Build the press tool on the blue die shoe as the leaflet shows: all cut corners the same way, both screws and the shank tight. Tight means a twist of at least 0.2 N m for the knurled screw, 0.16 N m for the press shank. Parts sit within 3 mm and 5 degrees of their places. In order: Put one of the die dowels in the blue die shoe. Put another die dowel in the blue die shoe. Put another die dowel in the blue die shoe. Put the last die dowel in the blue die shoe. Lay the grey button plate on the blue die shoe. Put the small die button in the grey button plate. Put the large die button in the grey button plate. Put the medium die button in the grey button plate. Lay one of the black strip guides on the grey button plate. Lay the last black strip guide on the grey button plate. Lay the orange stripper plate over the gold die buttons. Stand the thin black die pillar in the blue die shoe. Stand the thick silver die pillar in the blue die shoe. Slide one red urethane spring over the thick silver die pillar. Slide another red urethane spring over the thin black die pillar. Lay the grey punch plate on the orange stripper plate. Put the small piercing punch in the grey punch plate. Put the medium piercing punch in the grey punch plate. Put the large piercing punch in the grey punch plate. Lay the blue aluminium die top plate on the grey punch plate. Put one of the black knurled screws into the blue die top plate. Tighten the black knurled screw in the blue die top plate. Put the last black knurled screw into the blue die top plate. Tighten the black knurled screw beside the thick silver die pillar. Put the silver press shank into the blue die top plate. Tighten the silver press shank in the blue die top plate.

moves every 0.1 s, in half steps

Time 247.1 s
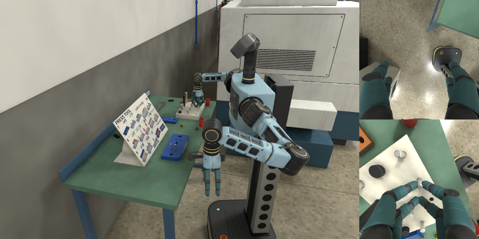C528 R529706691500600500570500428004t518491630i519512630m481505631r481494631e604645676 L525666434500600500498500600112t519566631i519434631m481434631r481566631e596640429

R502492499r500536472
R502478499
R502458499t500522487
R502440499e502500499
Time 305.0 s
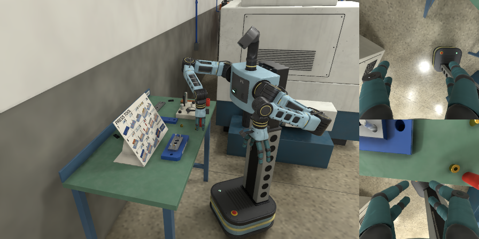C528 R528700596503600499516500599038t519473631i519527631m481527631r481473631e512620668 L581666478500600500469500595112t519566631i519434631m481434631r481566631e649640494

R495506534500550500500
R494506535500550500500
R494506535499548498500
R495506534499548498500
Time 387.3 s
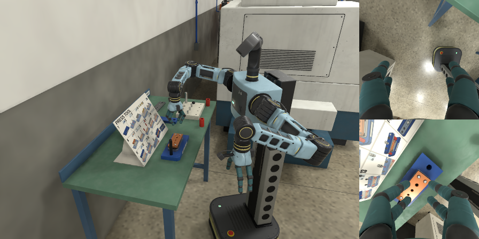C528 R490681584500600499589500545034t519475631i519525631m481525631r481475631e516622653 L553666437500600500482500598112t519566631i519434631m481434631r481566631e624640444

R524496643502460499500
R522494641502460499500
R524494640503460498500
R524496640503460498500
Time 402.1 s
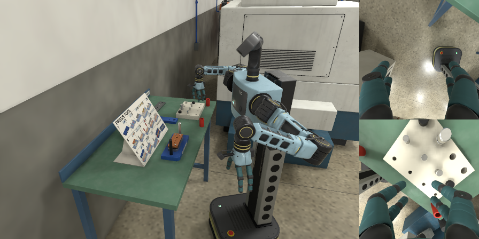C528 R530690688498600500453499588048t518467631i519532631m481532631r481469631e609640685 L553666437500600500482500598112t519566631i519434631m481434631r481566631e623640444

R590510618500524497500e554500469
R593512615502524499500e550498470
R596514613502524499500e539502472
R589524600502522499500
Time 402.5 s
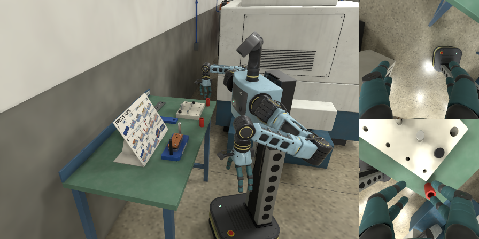C528 R547693710499600499467500595048t518467631i519532631m481532631r481469631e617640679 L553666437500600500482500598112t519566631i519434631m481434631r481566631e623641444

R573540580502518499500
R550544552
R526530528503506498500
hold
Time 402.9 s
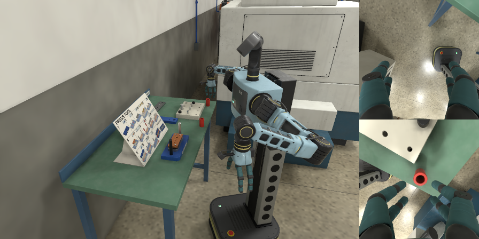C528 R557698720499600499475501597048t518467631i519532631m481532631r481469631e620641677 L553666438500600500482500598112t519566631i519434631m481434631r481566631e623640444

hold
hold
hold
hold
R499502498
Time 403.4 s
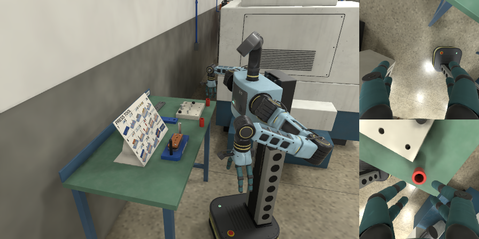C528 R557699721500600500476500597048t518467631i519532631m481532631r481469631e620641677 L553666437500600500482500598112t519566631i519434631m481434631r481566631e623640444

hold
hold
hold
R497526500t500501500m500499500r500501500
R496550501t500505499i500493499m500493499r500507499
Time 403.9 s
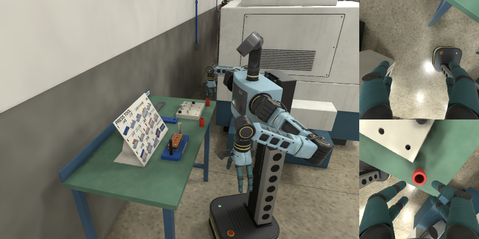C528 R557699721500600501476499597048t518467631i519532631m481532631r481469631e620641677 L553666437500600500482500598112t519566631i519434631m481434631r481566631e623640444

R496558501t500503500i500497500m500497500r500502500e490502507
R497546500t500506499i500491499m500490498r500510498e495492506
R500526500t500500501i500501500m500501500r500499500
Rt500499500i500502500
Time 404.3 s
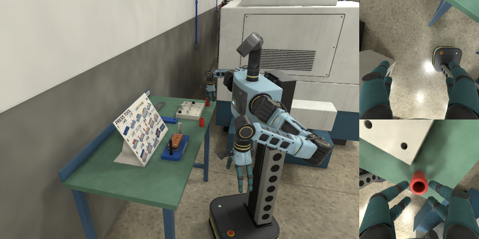C528 R556708721500600500476500597037t518472631i519526630m481525630r481475630e619640678 L553666438500600500482500598112t519566631i519434631m481434631r481566631e623641444

Ri500503501
hold
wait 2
Rt500511500i500489500m500489500r500510500
Rt500504499i500494499m500494499r500506499
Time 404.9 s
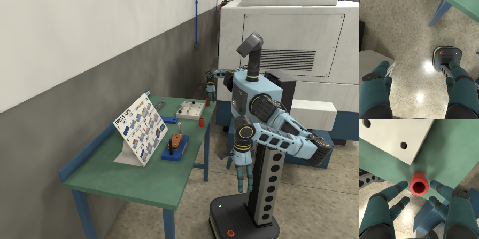C528 R557709721500600500476500597038t518473631i519527631m481527631r481473631e619640678 L553666437500600500482500598112t519566631i519434631m481434631r481566631e623641444

Rt500503500i500496500m500497500r500503500
Rm500496500r500504500
Rt500499501
hold
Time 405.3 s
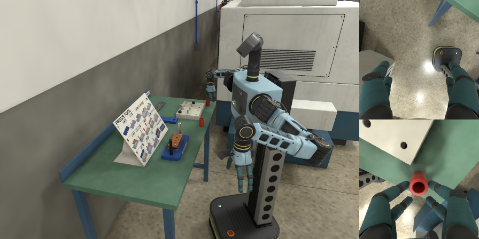C528 R557709721500600500476500597032t518475631i519524631m481522631r481478631e619640678 L553666437500600500482500598112t519566631i519434631m481434631r481566631e623641444

Rt500503499i500495499m500497499r500503499
Rt500511497i500485496m500488496r500512496
Rt500517495i500476491m500480492r500520492
Rt500517494i500475490m500480491r500520491
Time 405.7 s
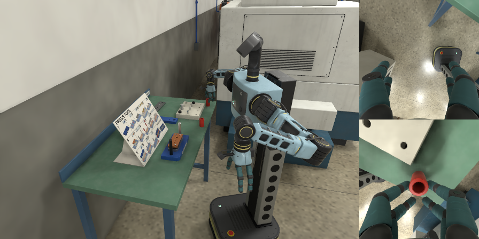C528 R557709721500600500476500597028t518477631i519522631m481510628r481489628e619640678 L553666437500600500482500598112t519566631i519434631m481434631r481566631e623641444

R499494498t500517495i500474490m500486494r500514494
R499484498i500474489
R500468500t500516495
R500448500
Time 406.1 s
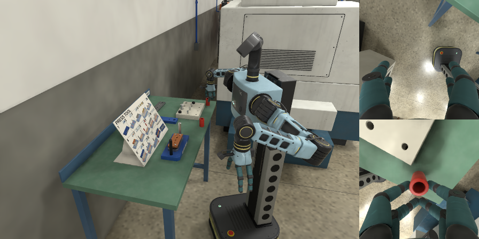C528 R556706720500600500475500597027t518478631i519521631m481506626r481494626e619639678 L553666438500600500482500598112t519566631i519434631m481434631r481566631e623641444

R500436500
R502430499e503488498
R500442500e500494500
R500464500e500498500
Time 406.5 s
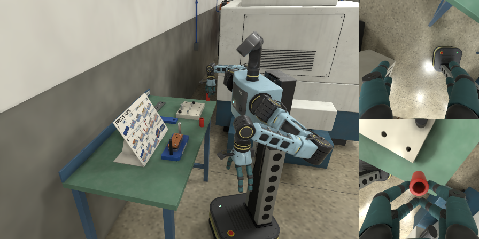C528 R557695720500600501476499597027t518478631i519521631m481506626r481494626e620637678 L553666437500600500482500598112t519566631i519434631m481434631r481566631e623640444

Re497498502
hold
hold
hold
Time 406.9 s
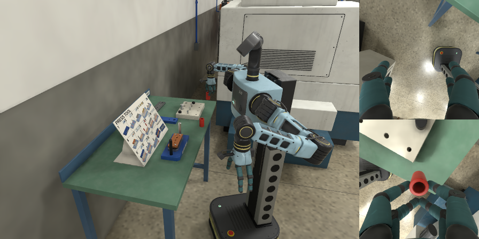C528 R557694721500600500476500597027t518478631i519521631m481506626r481494626e620636678 L553666437500600500482500598112t519566631i519434631m481434631r481566631e623640444

B500501501
B501507506
B503520517
B504534529
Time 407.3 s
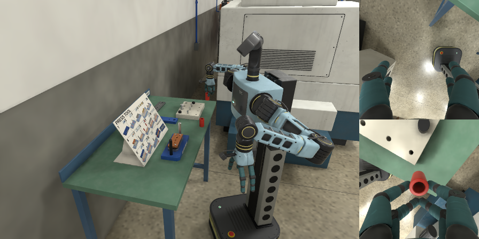C528 R554695718500600500474500596027t518478631i519521631m481506626r481494626e618636675 L556665435500600499481501598112t519566631i519434631m481434631r481566631e626640441

B505547540
B506556547
R502496493500500500500 B507561552
R500500500 B506561552
